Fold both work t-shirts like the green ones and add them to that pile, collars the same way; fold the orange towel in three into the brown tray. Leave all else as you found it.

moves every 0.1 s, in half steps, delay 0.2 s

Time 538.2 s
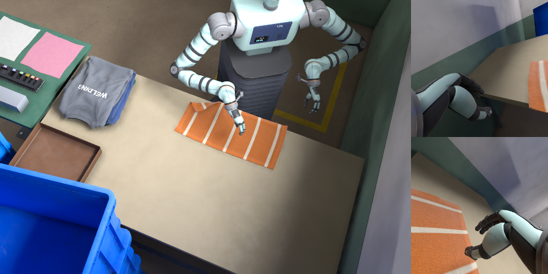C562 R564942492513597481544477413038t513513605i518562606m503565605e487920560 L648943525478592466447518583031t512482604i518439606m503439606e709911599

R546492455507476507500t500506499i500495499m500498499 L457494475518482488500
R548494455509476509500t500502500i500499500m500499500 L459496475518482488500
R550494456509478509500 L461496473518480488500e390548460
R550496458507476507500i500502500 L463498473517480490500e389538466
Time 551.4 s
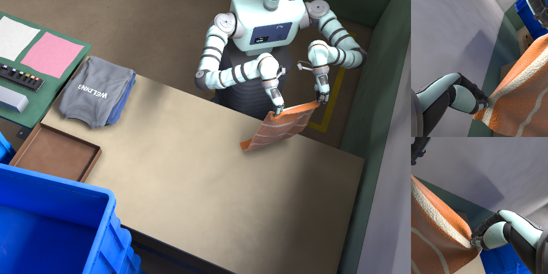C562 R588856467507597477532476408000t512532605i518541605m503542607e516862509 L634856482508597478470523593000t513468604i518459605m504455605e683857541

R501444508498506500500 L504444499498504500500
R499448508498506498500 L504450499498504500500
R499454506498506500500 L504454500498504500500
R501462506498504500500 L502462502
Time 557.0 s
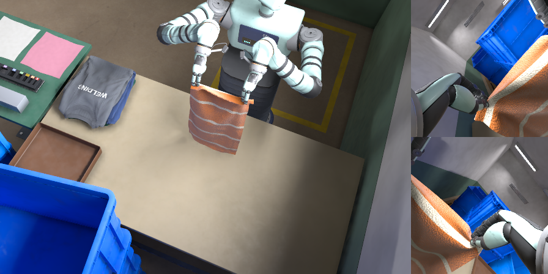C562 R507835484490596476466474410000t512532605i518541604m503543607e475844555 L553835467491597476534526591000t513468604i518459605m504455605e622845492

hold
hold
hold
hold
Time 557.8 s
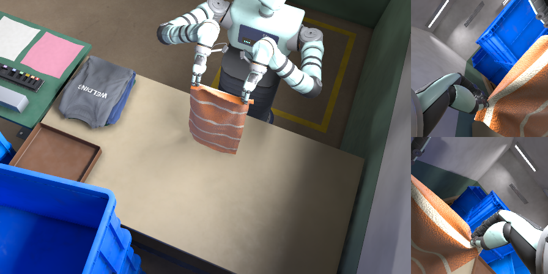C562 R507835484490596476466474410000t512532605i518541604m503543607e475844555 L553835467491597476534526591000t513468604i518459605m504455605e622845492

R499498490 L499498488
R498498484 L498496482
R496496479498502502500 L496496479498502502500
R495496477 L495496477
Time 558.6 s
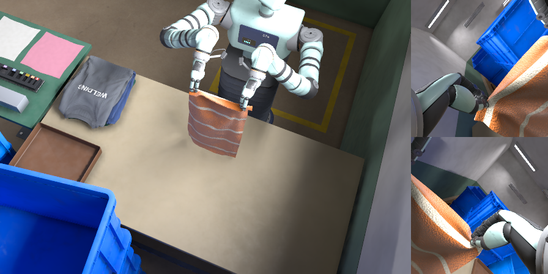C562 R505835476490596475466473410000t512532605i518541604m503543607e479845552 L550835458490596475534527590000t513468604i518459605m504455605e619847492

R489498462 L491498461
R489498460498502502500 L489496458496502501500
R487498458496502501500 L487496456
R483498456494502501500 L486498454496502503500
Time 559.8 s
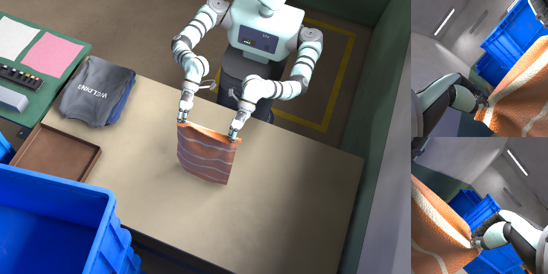C562 R494842446486593466465464414000t512532605i518541604m503543607e491847542 L540842428487593466535536586000t513468605i518459605m504455605e609847495

R515556540504500499500 L517556538504500499500
R517554542 L519554541504500499500
R517550540504500499500 L519550541504500499500
R517546542504502497500 L519546543504500499500
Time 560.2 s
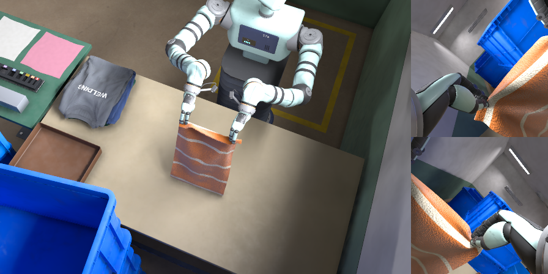C562 R497854452487594468465465413000t512532605i518541604m503543607e485857545 L542854434487594468535535587000t513468605i518459605m504455605e615858492

R517542544506500497500 L519542545506500497500
R518542547506500499500 L520540547506500497500
R520540549504500499500 L520540549506500499500
R520540551506500497500 L522540549504500499500
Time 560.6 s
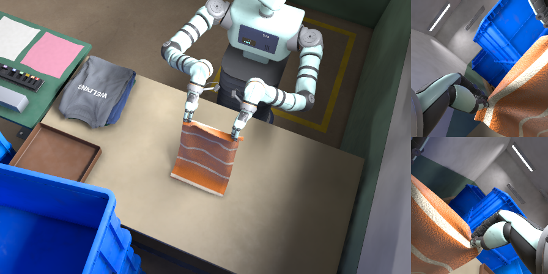C562 R500865461488595470465468412000t512532605i518541605m503543607e479866549 L546865443488595470536532588000t513468605i518459605m504455605e621869490

R520538551 L522540549504500497500e524530501
R520538549504500499500 L522538549506500497500
R518538549506500499500 L520538549506500497500
R520540549506500497500 L520540549506500497500
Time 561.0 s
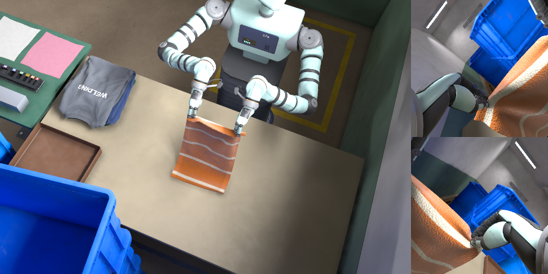C562 R505874472489596473464471411000t512532605i518541604m503543607e475873554 L550874453489596473536529589000t513468605i518459605m504455605e627877491

R520542549506500497500 L520540547
R518542549506500499500 L520540547506500499500m500511495
R518540547506500499500 L520540547506500497500
R519540545506502497500 L520542547506500497500
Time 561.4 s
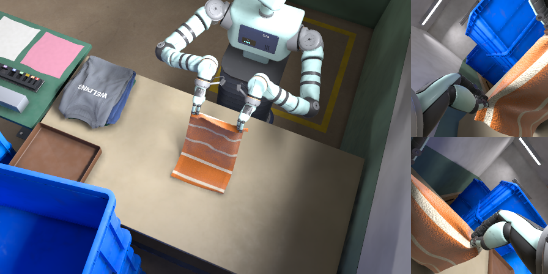C562 R509884482491597476464475410000t512532605i518541605m503543607e472878559 L554884463490597476536526590000t513468605i518459605m504455605e631884492

R518540547506502497500 L521542545506500497500t504470484
R518540547506500499500 L521540545506500497500i497520489
R518540547506500499500 L521540545506500497500
R519540545508500497500 L519540545506500497500
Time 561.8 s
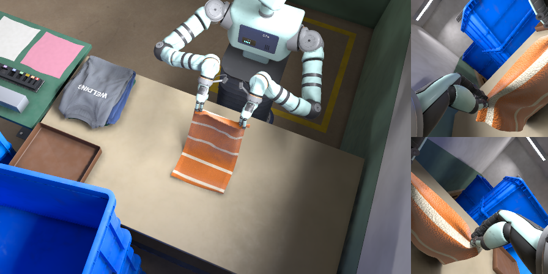C562 R513893492492598480463479410000t512532605i518541604m503543607e469883563 L558894473492598481537521591000t512467605i518459605m501457605e635890494

R519540545 L519540545506500497500
R519542545506500499500 L521540545506500497500
R519540545506500497500 L520542547506500497500
R519540545506500497500 L519540545506498497500
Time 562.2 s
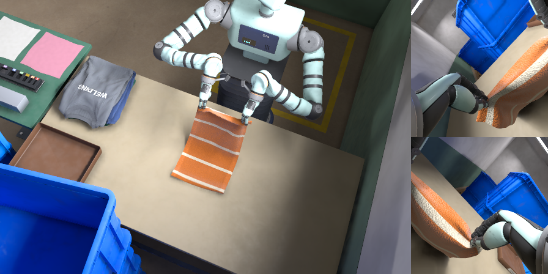C562 R517903502494599484463483409000t512532605i518541605m503543607e468887567 L562903483493599485537516591000t512467604i518459605m501457605e639896496

R519540545508500497500 L519540543506500497500
R517538542508500499500 L517538542506500497500
R515536540506500499500 L517536540506500497500
R515534538506500497500 L516536536506500497500
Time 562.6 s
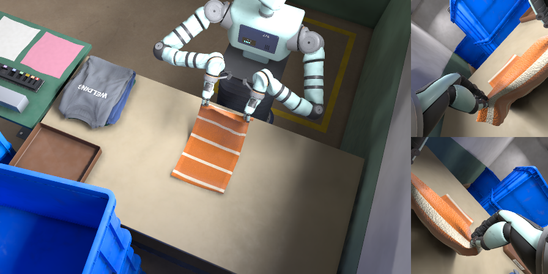C562 R520913511496599489463489408000t512532605i518541605m503543607e468891571 L566913493495599489537512592000t512467604i518459605m501457605e642901499

R516532536506500497500 L516532534506500497500e510526519
R514530532506500499500 L514530534506500497500
R512528530506500499500 L514528532506500499500
R511526528 L513524528504500499500
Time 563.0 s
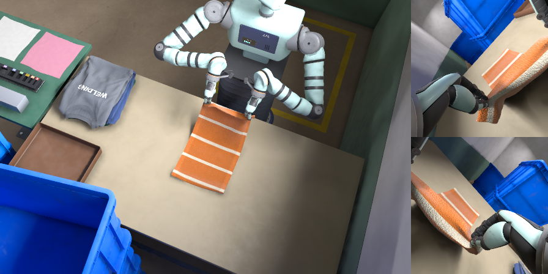C562 R524921519498600494463493408000t512532605i518541605m503543607e468896574 L569921501497600494537507592000t512467604i518459605m501457605e645906502

R511522526504500499500 L511522526504500497500
R509520525504500499500 L509520523
R507518523504500499500 L509518521504500499500
R508516519504500499500 L510516519
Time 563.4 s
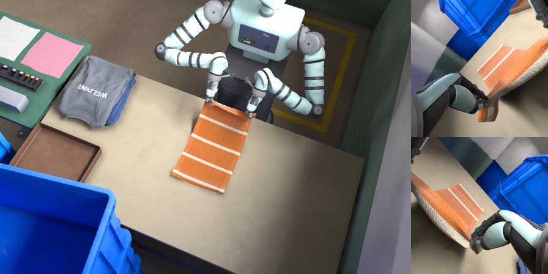C562 R526927525499600497463497407000t512532605i518541605m503543607e469900577 L572927507499600497537503593000t512467604i518459605m501457605e646910506

R508514517 L508514517502500498500
R506510515502500500500 L508512515502500498500
R504508513 L507508511
L503502506502500500500
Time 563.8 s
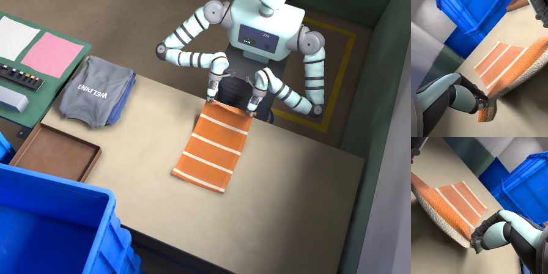C562 R528931529499600499462499407000t512532605i518541604m503543607e469903579 L573931511500600499538501593000t512467604i518459605m501457605e648913508

R501498504
L502498502
hold
hold
hold
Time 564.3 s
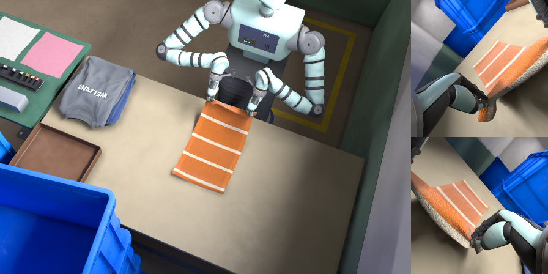C562 R528932530500600500462500407000t512532605i518540604m503543607e469904580 L573932512500600500538500593000t512467604i518459605m501457605e648914509

hold
B499500500
B490500499
R502498502 B476500498
R505494511500500500500 B466500497
B466500497
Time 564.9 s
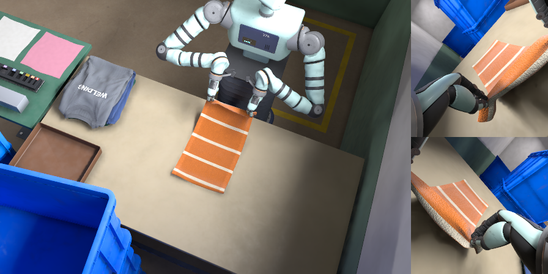C562 R528933532500600500462500407000t512532605i518540604m503543607e470904582 L574933513500600501538499593000t512467604i518459605m501457605e649914510

B475500498
hold
hold
hold
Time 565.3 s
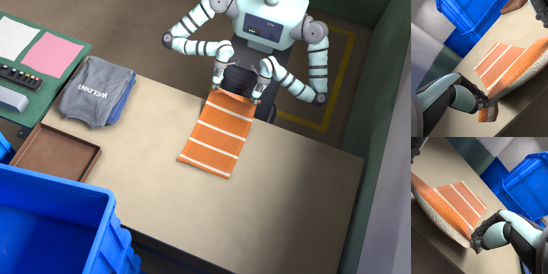C562 R534931548499600499462499408000t512532605i518540604m503543607e475904595 L580931529499600499539501592000t512467604i518459605m501457605e653914522

hold
hold
hold
hold
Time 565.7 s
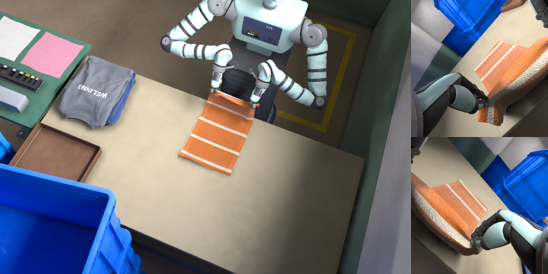C562 R533933544500600501462501408000t512532605i518540604m503543607e475904595 L578933525500600501538499592000t512467604i518459605m501457605e653914522

hold
hold
hold
hold
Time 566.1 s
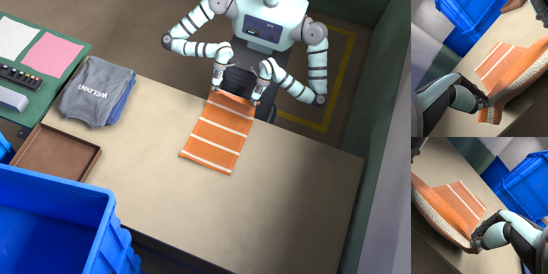C562 R533932545500600500462500408000t512532605i518540604m503543607e475904595 L579932526500600500538500592000t512467604i518459605m501457605e653914523

hold
hold
hold
R499500496 L498500498
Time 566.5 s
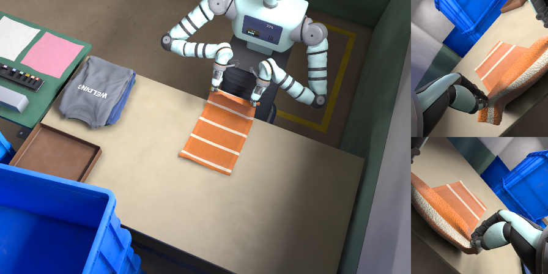C562 R533932545500600500462500408000t512532605i518540604m503543607e475904595 L578932526500600500538500592000t512467604i518459605m501457605e653914522

R495502491 L495502491
R494504487 L494502487
R492504485 L494504485
R488506480 L492508481
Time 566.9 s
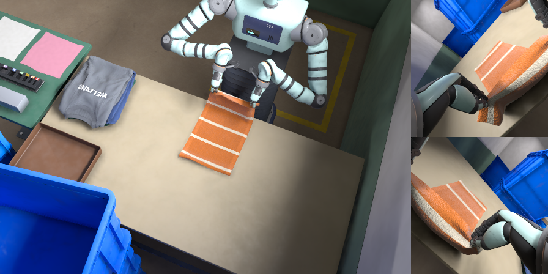C562 R532933543500600500462500408000t512532605i518540604m503543607e475904595 L578933525500600500538500592000t512467604i518459605m501457605e653913522

R487510476500498500500 L489510476500498500500
R487512474 L487512474
R485514472 L487514472
R486516470 L488514470500500500500
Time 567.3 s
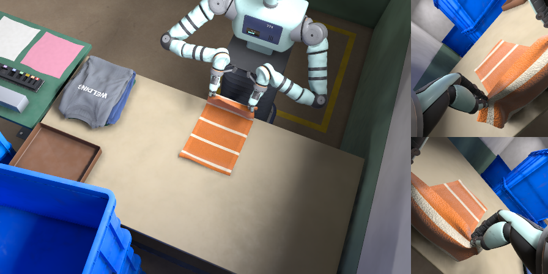C562 R530935538500600501462501407000t512532605i518540604m503543607e474903596 L575936520500600501538499593000t512467604i518459605m501457605e653913522

R488516470500500500500 L490516471
R488518470502500498500 L490518471502500498500
R487520472 L490520471504500499500
R487520472502500498500 L489520472
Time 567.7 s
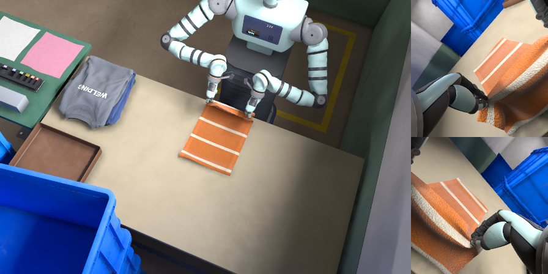C562 R527940531500600501462501407000t512532605i518540604m503543607e474903595 L572940513501600501537499593000t512467604i518459605m501457605e653911521

R489522472504500499500 L489520472502500500500
R489522474 L489522472502500498500
R491522477502500500500 L491522475502500498500
R491524477 L491524477502500500500
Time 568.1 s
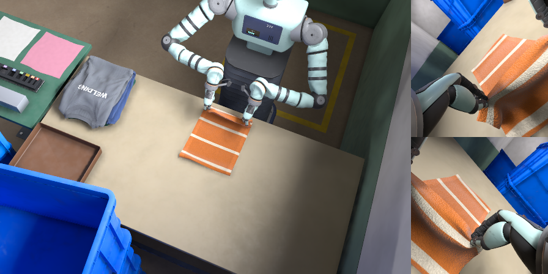C562 R524945525502600504462505408000t512532605i518540604m503543607e475903594 L570945506502600504537496593000t512467604i518459605m501457605e652910520

R491526479502500498500 L493526479502500500500
R491528479 L493528479502500498500
R492528481502500500500 L493528479502500498500
R492528483502500500500 L494528483502500500500
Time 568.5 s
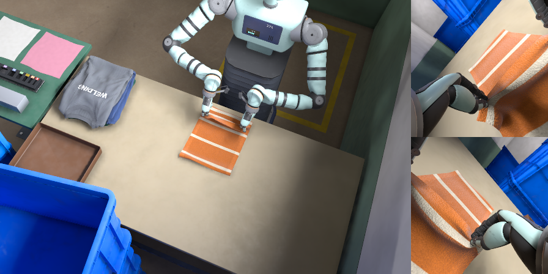C562 R522951519503600506462507408000t512532605i518540604m503543607e477905592 L567951501503600506537494593000t512467604i518458605m501457605e650910519

R494526485 L496524485502500500500
R495522489 L497522490
R497518494502500500500 L497518492
R499514496 L499514494500500500500
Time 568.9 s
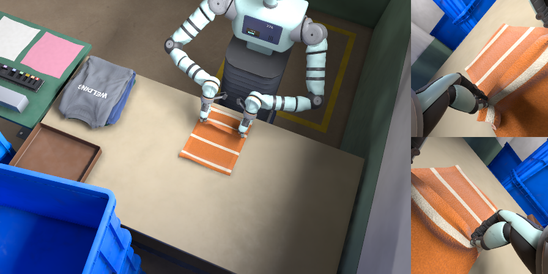C562 R520958515503600507462508408000t512532605i518540604m503543607e479906591 L566958497503600508537492592000t512467604i518458605m501457605e649911520

R499508496 L500510496e497494496
R498504498 L500504498
hold
hold
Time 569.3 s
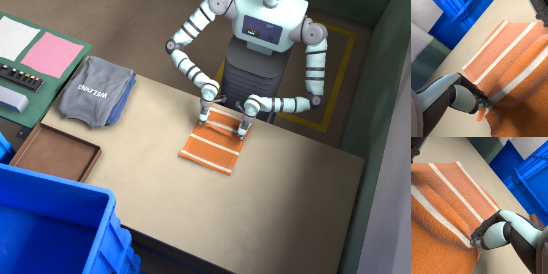C562 R520961514503600508462509408000t512532605i518540604m503543607e480907590 L565961496503600508537491592000t512467604i518458605m501457605e648911520

hold
Rt504528486i499488493m501489493 Lt504474488i498516492m503507496
Rt502508496i500504500m500504498 Lt502493496i500498499m502495499
Rt501484500i500522502m500522500 Lt500516501i500480501m501480501
Rt501476500i501524501m500527500 Lt501525500i500473500m501478500
R502496502t500472500i500521500m501522499 Lt501528500i499476498m501481499
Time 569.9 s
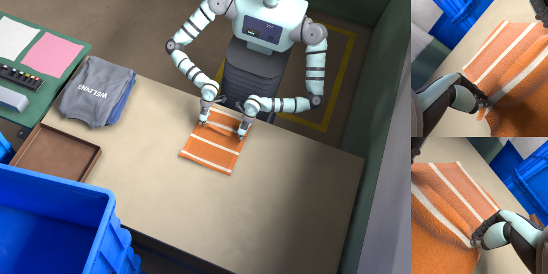C562 R520961514503600508462509408000t512533604i517545605m502546607e481907590 L565961495503600508537492592000t512467604i518455606m503453605e647911520

Rt500485499i500514499m501511498 Lt500516500i499486499m501488499
Rt500495499i500506499m501503498 Lt500505500i500495500m500495500
hold
Lt500499500i500501500
